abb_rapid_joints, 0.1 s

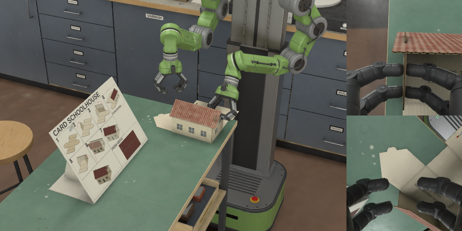R joints 4 -37 84 73 119 153 -17, 434 -211 973, 11 5 -99, -64 77 -3, 35, tips 18 -27 129, 18 25 129, -18 25 129, -18 -25 129. L joints -37 -37 52 95 132 90 -83, 462 20 912, 65 -4 -76, -5 -100 1, 0, tips 18 7 125, 18 -8 124, -18 -7 128, -18 7 128. Torso joints 733. Base. Camera 2222 607 2148, -76 -34 -55, -41 91 0
T_ROB_R: MoveAbsJ [4.3,-36.8,84.1,73.4,118.7,153.3,-16.9], vmax, fine, tool0;
T_ROB_R: g_MoveTo 35.5;
T_ROB_R: Set_thumb [18.1,-26.7,129.5];
T_ROB_R: Set_index [18.4,24.7,129.2];
T_ROB_R: Set_middle [-18.4,24.6,129.2];
T_ROB_R: Set_ring [-18.4,-24.7,129.3];
T_ROB_L: MoveAbsJ [-37.3,-37.3,52.1,95.2,131.7,90.0,-83.3], vmax, fine, tool0;
T_ROB_L: g_MoveTo 0.0;
T_ROB_L: Set_thumb [18.4,6.9,125.1];
T_ROB_L: Set_index [18.4,-7.8,123.8];
T_ROB_L: Set_middle [-18.4,-7.3,128.1];
T_ROB_L: Set_ring [-18.4,6.9,127.8];
Set_torso [733.4];
Set_base [0.0,0.0,0.0];

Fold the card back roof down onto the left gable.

T_ROB_R: MoveAbsJ [9.2,-33.8,81.1,71.3,120.6,152.2,-10.9], vmax, fine, tool0;
T_ROB_R: g_MoveTo 40.7;
T_ROB_R: Set_thumb [18.1,-28.3,130.5];
T_ROB_R: Set_index [18.4,28.8,130.5];
T_ROB_R: Set_middle [-18.4,28.5,130.5];
T_ROB_R: Set_ring [-18.4,-28.8,130.5];
T_ROB_L: MoveAbsJ [-36.5,-36.3,51.4,94.2,132.5,88.8,-83.2], vmax, fine, tool0;
T_ROB_L: Set_thumb [18.4,-0.2,119.1];
T_ROB_L: Set_index [18.4,3.9,117.3];
T_ROB_L: Set_middle [-18.4,16.5,109.5];
T_ROB_L: Set_ring [-18.4,-16.4,108.9];
Set_torso [734.6];
